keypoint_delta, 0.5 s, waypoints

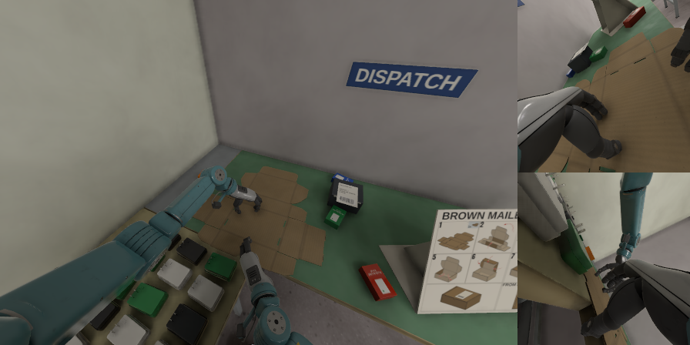R -18 588 252, 8 75 66, -45 -56 69, 80, tips 15 -1 125, 21 94 125, 4 94 125. L -46 585 440, 0 100 1, -98 1 -20, 54, tips 16 -12 124, 21 -82 125, 4 -81 125. Base. Camera 602, 0 65 76, 100 0 0

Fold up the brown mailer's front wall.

R506478509484504495498508494t500501500i500500500m500500500 L498512498495499499504499500t499500500i500499500m500499501 B500500500
